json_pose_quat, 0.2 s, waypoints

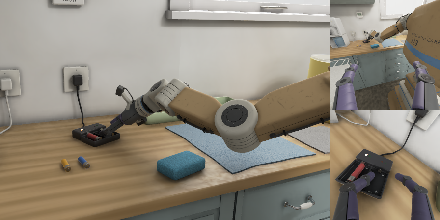R 401 -847 30, 42 -71 -57, -75 -62 22, 48, tips 0 -33 147, 0 32 147. L 313 101 218, -22 -95 -23, -97 23 -1, 126, tips 0 75 146, 0 -74 147. Camera 739 160 411, -44 -85 -29, -89 45 4
{"right": {"position": [0.401, -0.847, 0.030], "rotation": [0.282, 0.823, -0.329, 0.367], "gripper": 0.048, "thumb": [0.000, -0.033, 0.147], "index": [0.000, 0.032, 0.147]}, "left": {"position": [0.313, 0.101, 0.218], "rotation": [0.482, 0.485, -0.618, 0.388], "gripper": 0.126, "thumb": [0.000, 0.075, 0.146], "index": [0.000, -0.074, 0.147]}}

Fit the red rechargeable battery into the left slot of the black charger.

{"right": {"position": [0.419, -0.848, 0.030], "gripper": 0.049, "thumb": [0.000, -0.034, 0.146]}, "left": {"rotation": [0.482, 0.484, -0.618, 0.388]}}
